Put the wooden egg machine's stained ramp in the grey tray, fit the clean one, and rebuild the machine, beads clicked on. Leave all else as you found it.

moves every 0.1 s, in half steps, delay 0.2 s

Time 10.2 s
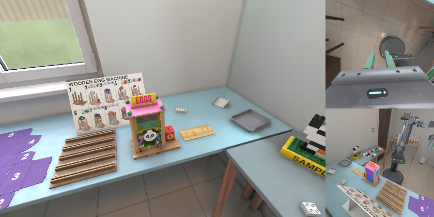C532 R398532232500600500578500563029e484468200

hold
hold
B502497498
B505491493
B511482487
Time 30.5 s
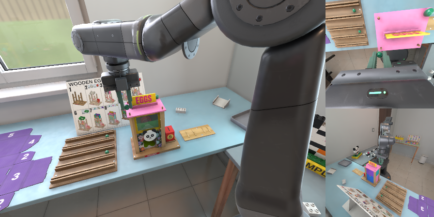C532 R459571358501600500596499528016e523495294

R455590484
R461596485
R465596485
R465594485
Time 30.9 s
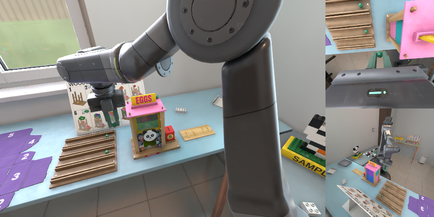C532 R446593354501600500596499528016e512499298

R463594487
R463594487
R465592487
R469588489
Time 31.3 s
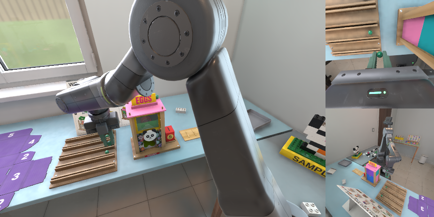C532 R439611352501600500596499528016e501506301

R475580490
R485560493
R494540496502500502511
R500520498
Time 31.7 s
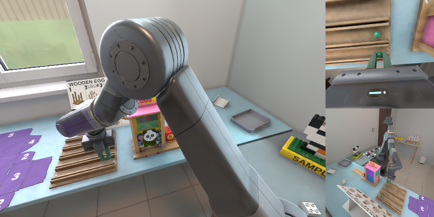C532 R433629350501600500596499528016e490513304

hold
hold
hold
hold
